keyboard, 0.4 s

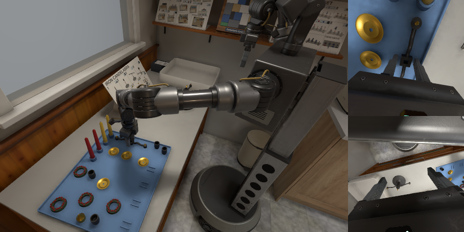R 353 304 803, 0 100 0, -38 0 -92, 110. L -182 744 652, 0 100 0, 28 0 96, 43. Base. Camera 766, 5 64 77, 100 -8 0

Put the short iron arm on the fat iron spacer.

L> f1 x25
